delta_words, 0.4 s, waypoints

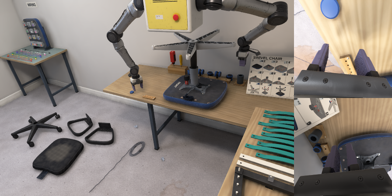R 614 741 1539, 0 100 -1, -54 -1 -84, 18. L -210 929 1712, 0 100 -1, 90 0 44, 61. Base. Camera 1640, -7 52 85, 99 14 0

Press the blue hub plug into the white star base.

R right 0 L up 1 tipaway 0 B500539500
